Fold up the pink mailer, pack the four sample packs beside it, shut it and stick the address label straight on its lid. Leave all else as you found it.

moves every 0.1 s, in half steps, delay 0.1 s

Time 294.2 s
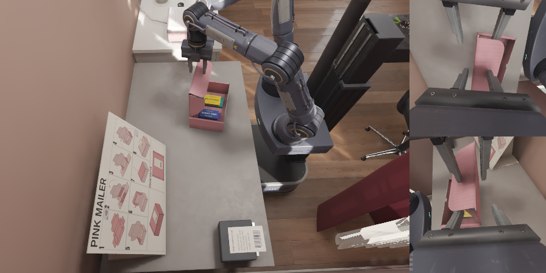C560 R496677440490568428401500514066e574607497 L496668424500600500599500487044e559614377

R512498531513506498500
R512498538518504497500
R502506542516502499460e505498494
R479526551509500499460
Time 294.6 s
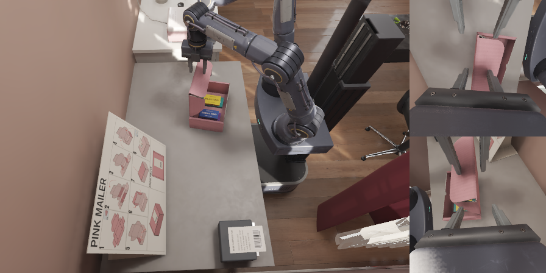C560 R498677447489576435401500517066e577606497 L497668424500600500599500487044e559614377

R464548547502500496460 L504504499
R466570521498500490500 L518510497498504501500
R476580487495500482500 L531516496498508501500
R483582465494502477460 L539520493
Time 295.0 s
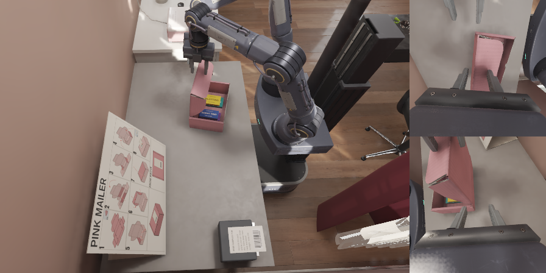C560 R491690452495576435402508516036e564610494 L500670423500600499599500484044e561613375

R486582456494502480464 L541524493
R493578449496500488500 L540526491
R503566449498500494500 L539530493
R513538466 L538532491
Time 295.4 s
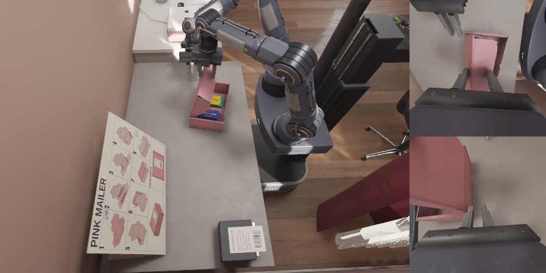C560 R489707442503574432403519516003e551617489 L508675422500600499599500483044e567610371

R521510488 L536532492501500502500
R522498497 L534534493501500504500
R520498498 L530536494501500509500
R512498496 L524532496503500518500
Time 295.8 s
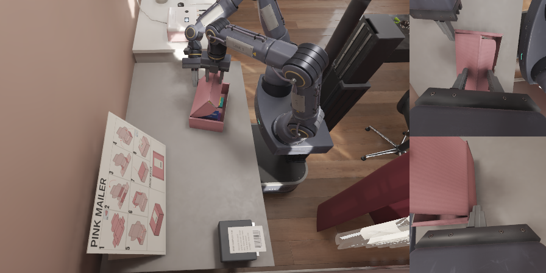C560 R493708440503574432403518516000e552616489 L515681421496600500599504483045e572608367

L519528496504500524500
L518526497507500527500
L515526497505500528500
L515528497505500528500
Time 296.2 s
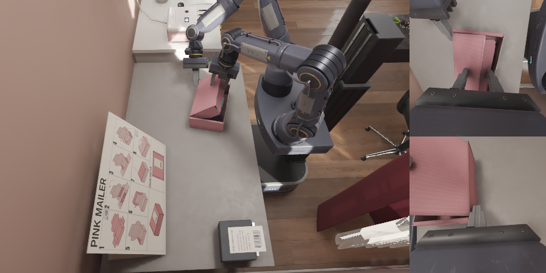C560 R494708440503574432403518516000e553616489 L519686420477597503596523484045e582606362

L510524498505500525500
L507514500503500515500
hold
hold
